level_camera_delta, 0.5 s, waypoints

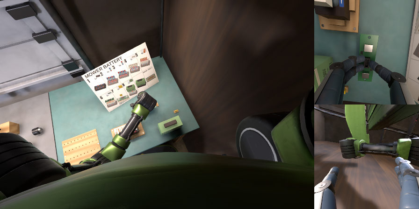R 229 519 -60, 3 -99 -13, 9 13 -99, 126, tips 0 -75 146, 12 74 147, -12 74 147. L -71 857 324, 2 100 -2, -38 3 92, 9, tips 0 14 145, 12 -12 146, -12 -12 146. Base. Head -7 68. Camera 1794, 0 93 37, 100 0 0

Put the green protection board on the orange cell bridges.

R499500500t500500500i500500500m500500500 L395435405499499502491t500487495i500512495m500512495 B500500500 E500500
